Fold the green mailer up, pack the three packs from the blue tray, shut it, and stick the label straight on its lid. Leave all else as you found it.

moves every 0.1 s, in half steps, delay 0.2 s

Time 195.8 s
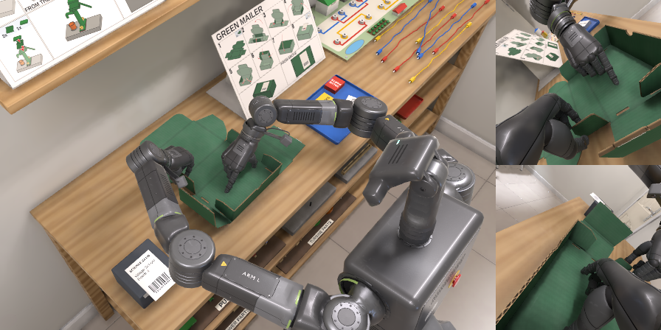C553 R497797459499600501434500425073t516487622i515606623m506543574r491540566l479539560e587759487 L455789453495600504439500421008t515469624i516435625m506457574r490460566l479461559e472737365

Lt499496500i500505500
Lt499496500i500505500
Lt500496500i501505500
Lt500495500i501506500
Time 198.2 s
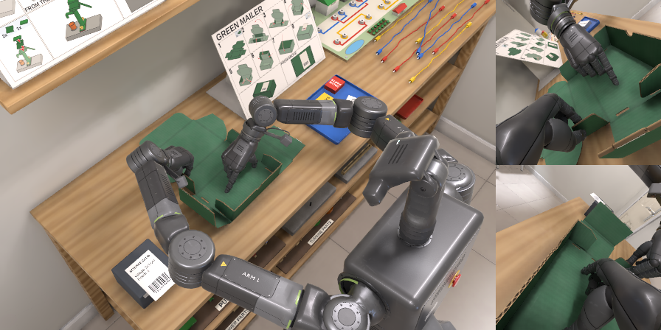C553 R497797459499600501434500424073t515486621i515606623m506543574r491540566l479539560e587759487 L455789452496600503439500421000t515459624i519447625m506455562r490458556l478458551e472736365

L517478483500502500500
L525478480503502503500t504482493i495519491
L531480475506502508500t505481492
L537482473511502514500e483468431
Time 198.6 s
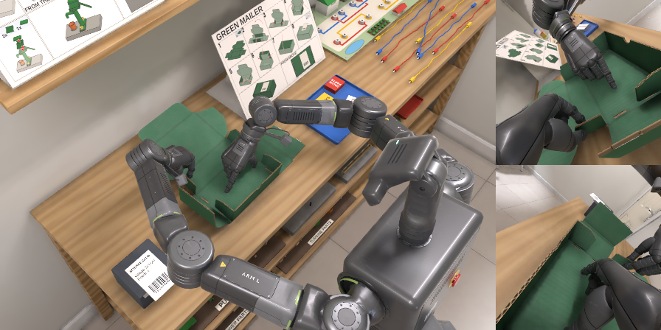C553 R497797459499600501434500424073t516486622i515606624m506543574r491540566l479539560e587759487 L457786451496600503438500421000t516460624i526448625m506455562r490457556l478458551e471734361

L540486470516500520500t508481492i499518492e484466423
L543490470520500525500
Ri501502499 L542498469521500526500
L542504469523502525500
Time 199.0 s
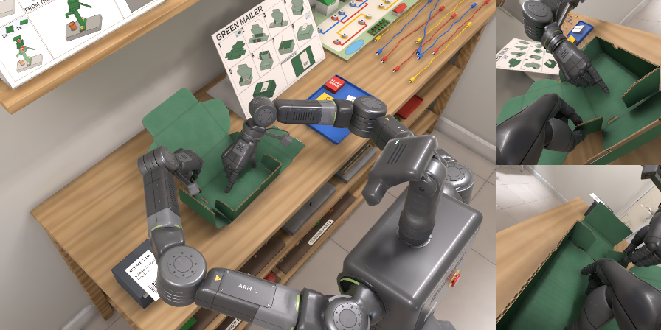C553 R497797459499600501434500424073t515486622i515606624m506543574r491540566l479539560e587759487 L463784446485598511438499421000t515459624i520446626m506455562r490457556l478458551e468729347

L539510471523500525500
L534512475523496522500
L529514482521492519500
L526514484517492512500t507483493i500519491
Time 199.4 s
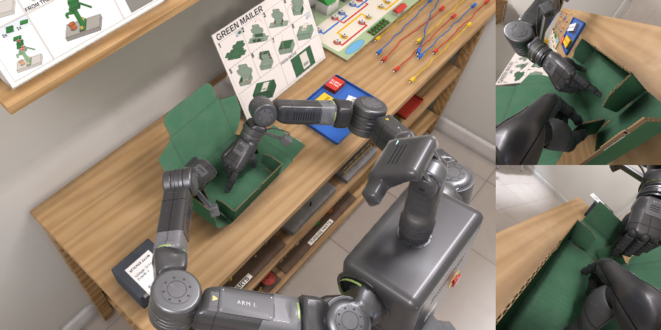C553 R497797459499600501435500424073t515486622i515606624m506543574r491540566l479539560e587759487 L469785441466590527439501420000t517458624i520446626m506455562r490457556l478458551e467726334

L522510490511494507500e504480486
Li501518492
L507500499503500500500i503516493
Ri501503498
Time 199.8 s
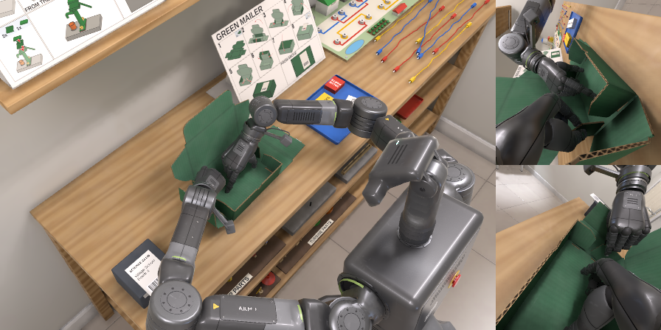C553 R497797459499600501434500424073t515486622i515606624m506543574r491540566l479539560e587760487 L472787439459585533443504418000t517459624i516446626m506455562r490457556l478458551e468722331

Li502518492
hold
Li503517493
R507524502
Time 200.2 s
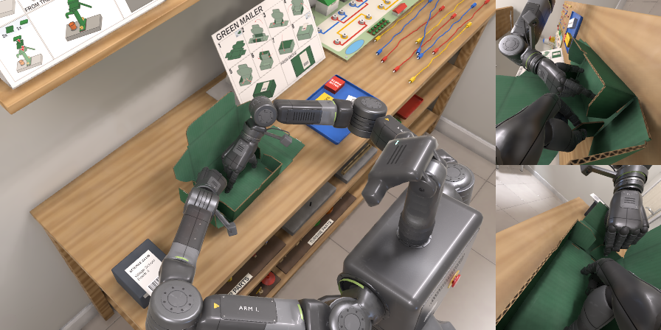C553 R497797459499600501434500424073t515487622i515606623m506543574r491540566l479539560e587760487 L472787439459585534443505418000t517458624i516446626m506455562r490457556l478458551e468723331

R507500502
R507464502489498506500
R506424501483494517500i500501499e519486510
R513396507476490525500t499499501i499500500e527484514 Lt505484493
R521394514475490526500t499497500i499499500e533490515
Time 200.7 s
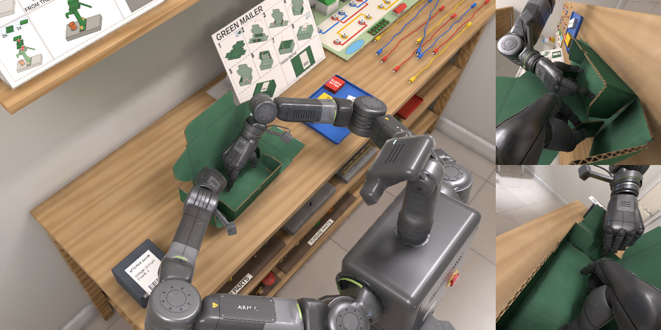C553 R497789460494600494437491423065t516493623i516605624m506543574r491540566l479539560e588759488 L472786439459585534443505418000t517458624i516446626m506455562r490457556l478458551e468722330

R542422536473490527500t499497500e548510518
R562458558475488526500e568526517
R580490577475488526500e581540514
R584504581475488526500e579542508 Li504518492
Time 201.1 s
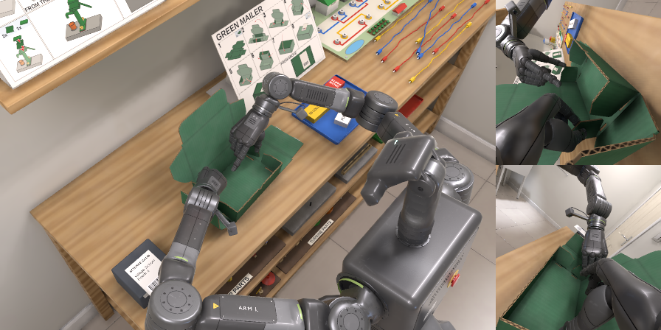C553 R504775465479595478445470422067t515490624i515600625m506543574r491540566l479539560e598759491 L472786439459585534443505418000t517458623i516446626m506455562r490457556l478458551e468722330

R574530569475488526500i500504499
R556558553475488526500
R531562529480490519500
R513536510
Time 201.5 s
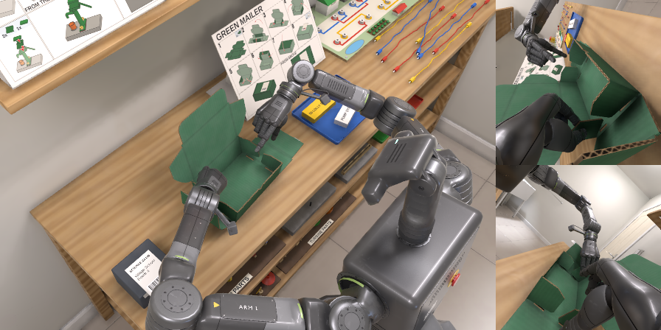C553 R517780478465585461458448425068t515490624i515602625m506543574r491540566l479539560e611769492 L473786439459585534443505418000t517458624i516446625m506455562r490457556l478458551e468722330

R503508500 Lt504485494
hold
hold
hold
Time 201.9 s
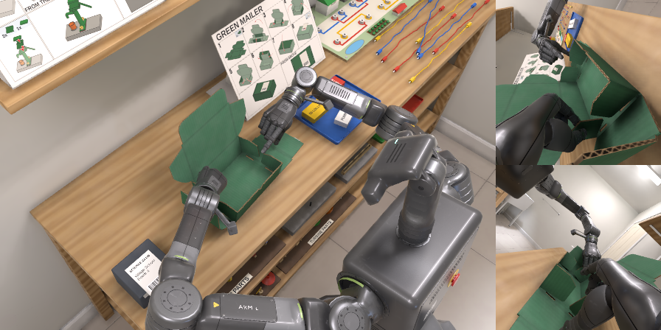C553 R519784480463582456462443427069t515490624i515604624m506543574r491540566l479539560e612772491 L472786439459585534443505418000t517458623i516446625m506455562r490457556l478458551e468722330

hold
R502500496
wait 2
R503498497 Lt503485494
hold
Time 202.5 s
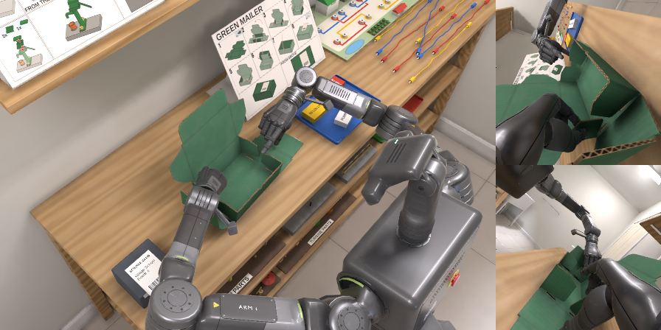C553 R519784479463582456462443427069t515490624i515604624m506543574r491540566l479539560e612772491 L473786439459585534443505418000t517458623i516446625m506455562r490457556l478458551e468722330

hold
Ri500501500
Rt520507501i501507498m500500508r499500502
Rt548539496i505523489m499514535r499501521l500499507
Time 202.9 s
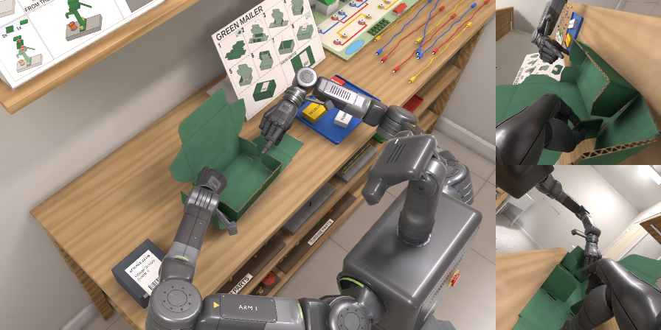C553 R519784479463582456462443427069t515490624i515604624m506543574r491540566l479539560e612772491 L473786439459585534443505418000t517458623i516446625m506455562r490457556l478458551e468722330

Rt558569478i508530482m497559550r496531550l496510532
Rt534588459i510531476m498602522r492583543l487546543
Rt493579455m500589495r493600508l480577520
Rm501548480r497567486l485568496
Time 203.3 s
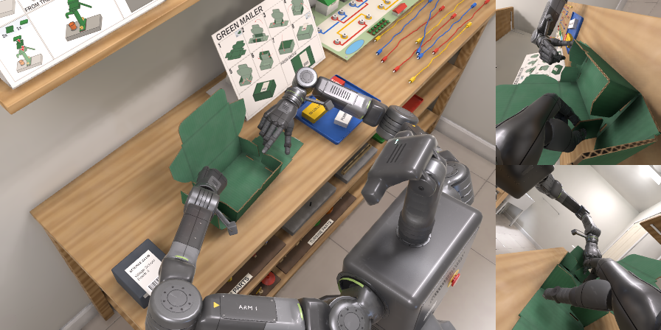C553 R519784479463582456462443427046t580569595i525638603m503622623r484595622l470564602e612772491 L473786439459585534443505418000t517458623i516446625m506455562r490457556l478458551e468722330

Rt486519487l492537485 Lt502485495i503519492
Rt493506496m500508492r500509492l500512491
R499504498t496503499r500507493l501506494 L505506496
R497526500500498500500l501505494 L510512490t500485494i499520490
